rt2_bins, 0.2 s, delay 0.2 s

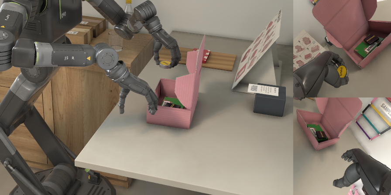R 447 -309 971, 0 0 -100, 88 48 0, 80, tips 15 -1 124, 21 94 126, 4 94 126, -12 95 122, -28 95 107. L 434 114 960, 0 0 -100, -99 15 0, 42, tips 15 -17 124, 21 -72 125, 4 -77 126, -12 -71 122, -28 -90 109. Base. Camera 821 -1547 1680, -24 86 -46, 96 28 4

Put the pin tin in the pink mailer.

0 128 128 128 128 128 128 45 128 128 128 128 128 128 128 128 128 128 128 128 128 128 128 138 97 125 128 128 128 181 128 128 128 128 128 128 128 128 128 128 128 128 128 128 128 128 128 128
